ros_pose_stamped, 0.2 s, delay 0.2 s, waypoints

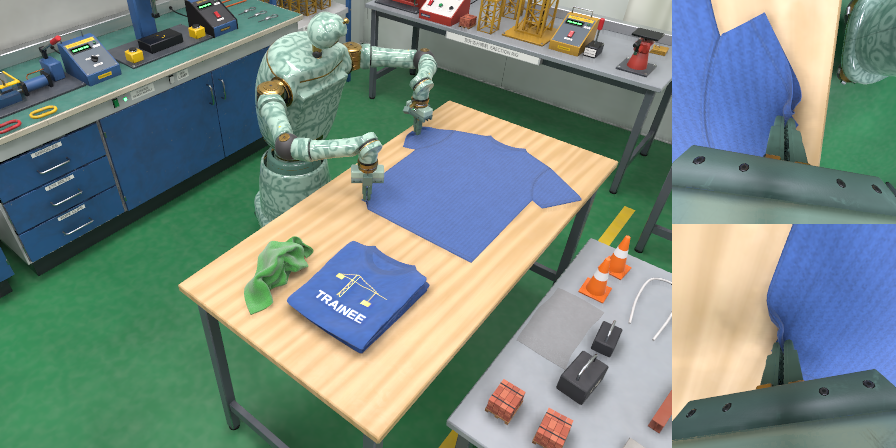R 668 -302 814, 0 0 -100, 77 64 0, 3. L 556 173 815, 0 0 -100, -97 26 0, 3. Base. Camera 1625 -1569 2033, -50 58 -65, 76 65 -1
right_pose: {position: {x: 0.6679, y: -0.3018, z: 0.8144}, orientation: {x: 0.426, y: 0.904, z: 0.000, w: 0.003}}
right_gripper: {position: 0.0032}
left_pose: {position: {x: 0.5559, y: 0.1734, z: 0.8145}, orientation: {x: -0.608, y: 0.794, z: -0.001, w: 0.001}}
left_gripper: {position: 0.0028}
base: {forward: 0.0000, left: 0.0000, turn_left: 0.000}

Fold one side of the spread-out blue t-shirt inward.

right_pose: {position: {x: 0.6707, y: -0.2998, z: 0.8107}, orientation: {x: 0.427, y: 0.904, z: 0.001, w: -0.001}}
right_gripper: {position: 0.0007}
left_pose: {position: {x: 0.5586, y: 0.1728, z: 0.8109}, orientation: {x: -0.608, y: 0.794, z: 0.001, w: 0.001}}
left_gripper: {position: 0.0000}
base: {forward: 0.0000, left: 0.0003, turn_left: 0.000}
